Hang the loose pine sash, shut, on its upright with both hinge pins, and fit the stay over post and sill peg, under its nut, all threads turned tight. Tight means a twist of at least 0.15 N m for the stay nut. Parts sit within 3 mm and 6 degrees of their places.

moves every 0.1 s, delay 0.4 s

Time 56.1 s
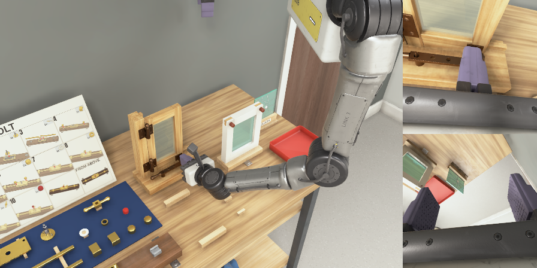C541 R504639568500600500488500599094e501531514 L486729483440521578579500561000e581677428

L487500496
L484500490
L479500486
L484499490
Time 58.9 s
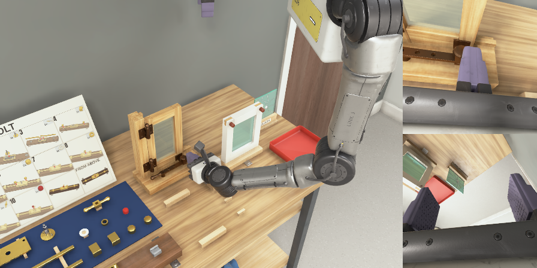C541 R504639568500600500488500599094e501531514 L491729486440521577579500561000e586677430

L486500491
L501500495
L512500502
L519500510
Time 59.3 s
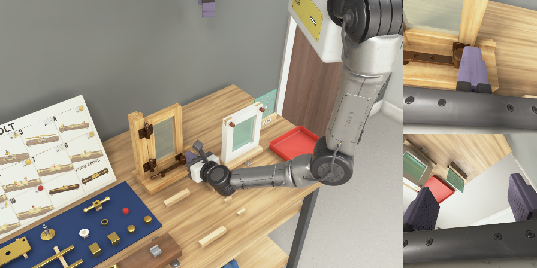C541 R505639568500600500487500599094e501531514 L489729485441521578579500561000e583677429

L515500515
L504500513
L492500504
L487500496
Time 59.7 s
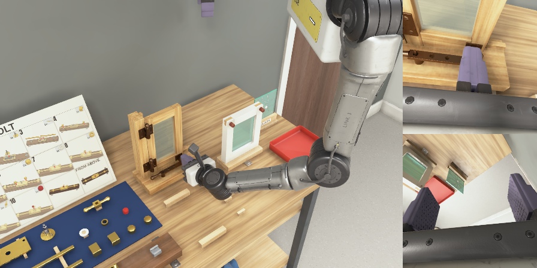C541 R504639568500600500488500599094e501531514 L487729483440521578579500561000e582677428

L484500490
L480499487
L486499491
L500499495
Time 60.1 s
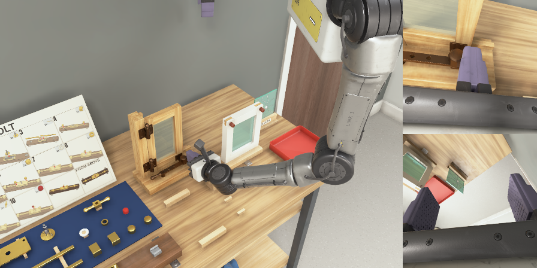C541 R504639568500600500488500599094e501531514 L490729488441521578579500561000e585677430

L511500502
L520500510
L516501515
L504500513
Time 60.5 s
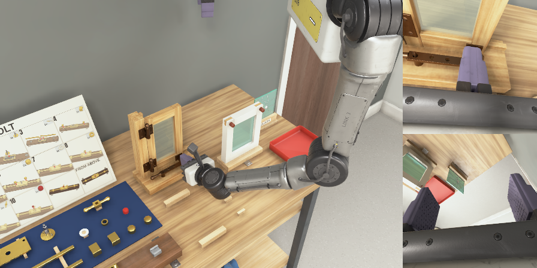C541 R504639568500600500488500599094e501531514 L486729483441521578579500561000e581677429

L491500504
L487499496
L484500490
L480500487
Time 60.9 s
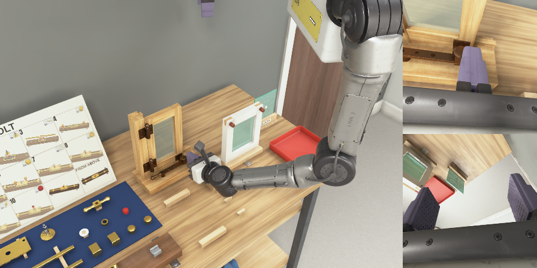C541 R504639568500600500488500599094e501531514 L492729486440521577579500561000e586677430

L486499491
L500499495
L511499502
L519501510
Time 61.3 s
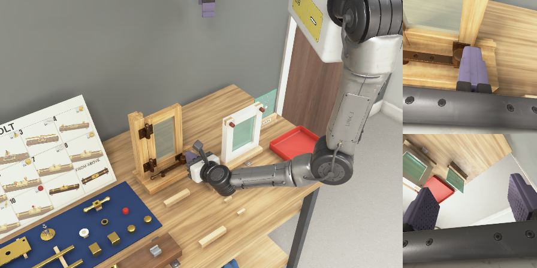C541 R505639568500600500487500599094e501531514 L489729485441521578579500561000e583677430

L516501515
L504500513
L492499504
L487500496e487499496
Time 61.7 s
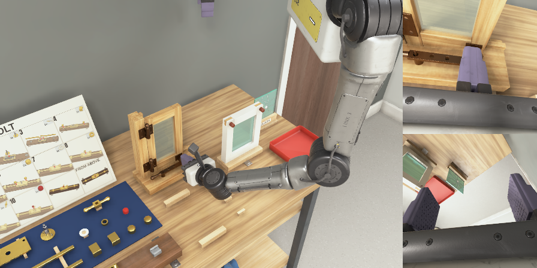C541 R504639568500600500488500599094e501531514 L486729483440521578579500561000e583677428

L484500490
L480500486
L484499490
L500499495
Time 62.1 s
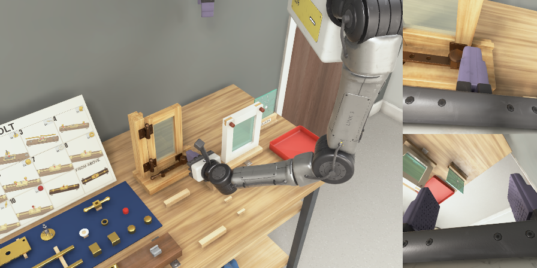C541 R504639568500600500488500599094e501531514 L490729488441521578579500561000e585677431

L512499502
L520501510
L515501515
L503500513
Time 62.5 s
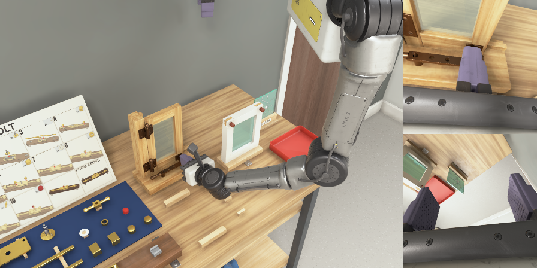C541 R504639568500600500488500599094e501531514 L486729483441521578579500561000e580677428

L492499504
L488500495
L484500490
L480500487
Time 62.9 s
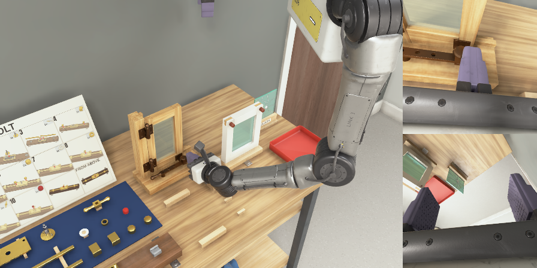C541 R504639568500600500488500599094e501531514 L491729486440521577579500561000e585677429

L487499491
L500499495
L512499502
L519500510
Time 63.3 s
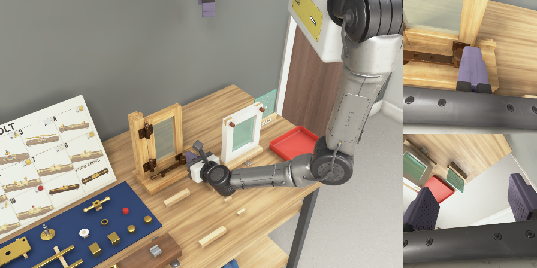C541 R505639568500600500487500599094e501531514 L490729486441521578580500560000e583677429

L515501515
L504500513
L492500504
L487500496
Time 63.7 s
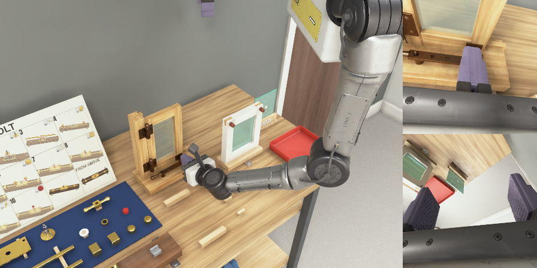C541 R504639568500600500488500599094e501531514 L487729483440521577579500561000e582677428

L484500490
L480500487
L487499491
L500499495
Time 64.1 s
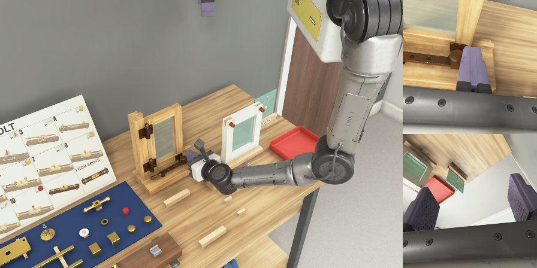C541 R504639568500600500488500599094e501531514 L490729488441521578579500561000e585677431

L512500502
L520501510
L515500515
L503500513
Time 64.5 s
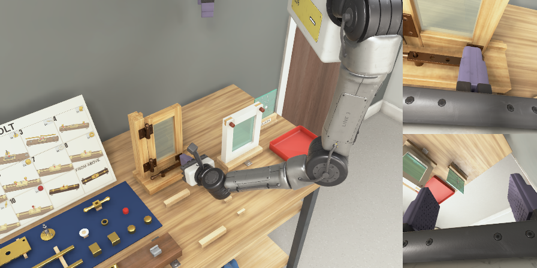C541 R504639568500600500488500599094e501531514 L486729483441521578579500561000e581677429

L492500504
L487500496
L484499490
L480499487
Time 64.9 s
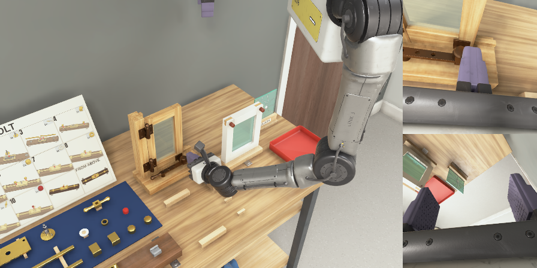C541 R504639568500600500488500599094e501531514 L492729486440521577579500561000e586677430

L486499491
L500500495
L512500502e511501496
L520500509
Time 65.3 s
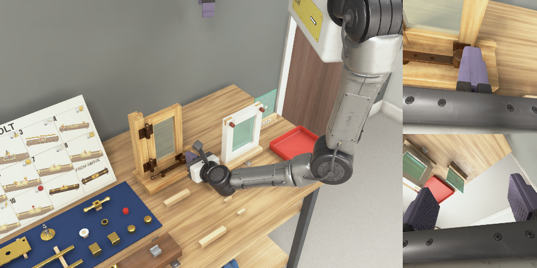C541 R505639568500600500487500599094e501531514 L489729485441521578579500561000e583677430

L518500511
hold
L501500501
hold
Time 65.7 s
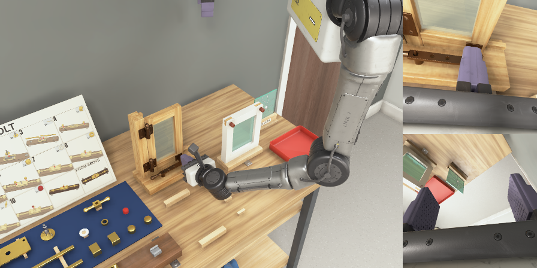C541 R504639568500600500488500599094e501531514 L487729483440521578579500561000e582677428

hold
L498500503
L495500506
L491500504
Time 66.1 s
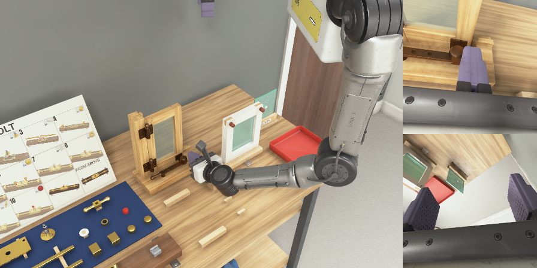C541 R504639568500600500488500599094e501531514 L492729486440521577579500561000e586677429

L487500497
L485500490
L481500487
L487499492
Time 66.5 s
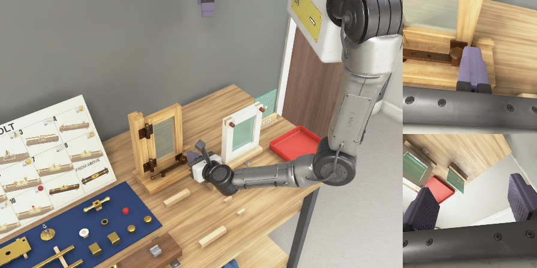C541 R504639568500600500488500599094e501531514 L491729487440521577579500561000e585677430

L500500495
L512500502
L520500510
L515500515
